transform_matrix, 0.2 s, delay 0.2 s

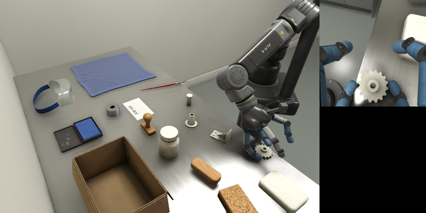R 78 596 43, -62 35 -71, 78 37 -50, 87, tips 0 -52 147, 51 0 146, 0 51 146, -51 0 146. Camera 314 1161 596, 17 -77 -61, -98 -21 -1
matrix: -0.085 0.783 -0.616 0.078 0.862 0.368 0.350 0.596 0.501 -0.501 -0.706 0.043; gripper: 0.087; thumb: 0.000 -0.052 0.147; index: 0.051 0.000 0.146; middle: 0.000 0.051 0.146; ring: -0.051 0.000 0.146

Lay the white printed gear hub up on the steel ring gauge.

matrix: -0.084 0.784 -0.616 0.080 0.862 0.368 0.350 0.595 0.501 -0.501 -0.706 0.039; gripper: 0.063; thumb: 0.000 -0.039 0.145; index: 0.034 0.000 0.144; middle: 0.000 0.034 0.144; ring: -0.034 0.000 0.144
